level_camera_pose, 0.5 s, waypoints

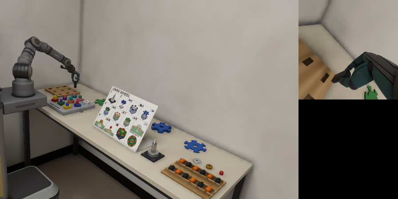R -562 680 2158, 0 100 0, 65 0 76, 9, tips 12 24 104, 13 54 105, 5 37 55. Base. Camera 1597, 4 33 94, 99 -13 0
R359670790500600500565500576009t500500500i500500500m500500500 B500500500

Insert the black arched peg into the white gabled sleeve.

R384667758500600499565501576000t501515495i502485495m500500498
